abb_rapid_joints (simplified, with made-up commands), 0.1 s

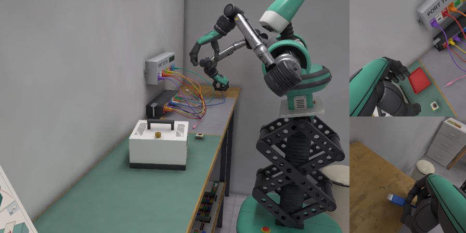R joints 116 50 -124 100 -81 107 34, 427 -340 31, 11 -30 -95, -95 -31 -1, 0, tips 18 37 106, 19 53 108, 7 44 65, -10 42 58, -21 41 53. L joints -29 85 85 131 94 -97 36, 373 331 308, 0 0 -100, -100 0 0, 61, tips 15 -9 125, 21 -85 126, 4 -85 125, -12 -86 122, -27 -87 110. Torso joints 188. Base. Camera 54 1741 538, 29 -91 -30, -95 -31 1
T_ROB_R: MoveAbsJ [116.2,50.4,-123.8,100.2,-81.2,107.0,33.8], v10, fine, tool0;
T_ROB_R: g_MoveTo 0.0;
T_ROB_R: Set_thumb [17.9,37.3,106.0];
T_ROB_R: Set_index [19.3,53.0,107.7];
T_ROB_R: Set_middle [6.7,43.9,65.4];
T_ROB_R: Set_ring [-10.2,41.9,58.1];
T_ROB_R: Set_little [-21.5,41.1,52.8];
T_ROB_L: MoveAbsJ [-28.6,84.8,84.8,131.0,94.4,-96.8,36.1], v10, fine, tool0;
T_ROB_L: g_MoveTo 60.6;
T_ROB_L: Set_thumb [15.3,-9.2,124.5];
T_ROB_L: Set_index [20.9,-85.0,125.6];
T_ROB_L: Set_middle [4.1,-84.7,125.3];
T_ROB_L: Set_ring [-12.4,-85.6,121.6];
T_ROB_L: Set_little [-27.0,-87.1,109.5];
Set_torso [188.4];
Set_base [0.0,0.0,0.0];

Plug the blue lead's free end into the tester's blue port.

T_ROB_R: MoveAbsJ [117.3,49.5,-123.7,111.1,-83.0,107.9,39.5], v500, fine, tool0;
T_ROB_R: Set_thumb [18.5,41.3,104.0];
T_ROB_R: Set_index [19.9,49.4,105.8];
T_ROB_R: Set_middle [6.7,43.9,66.4];
T_ROB_R: Set_ring [-10.2,41.9,59.1];
T_ROB_R: Set_little [-21.4,40.1,53.8];
T_ROB_L: g_MoveTo 60.7;
T_ROB_L: Set_thumb [15.4,-8.9,124.5];
T_ROB_L: Set_index [20.9,-84.4,125.6];
T_ROB_L: Set_middle [4.1,-84.4,125.3];
T_ROB_L: Set_ring [-12.4,-85.8,121.6];
T_ROB_L: Set_little [-27.0,-87.2,109.5];
Set_base [0.0,-0.1,0.0];
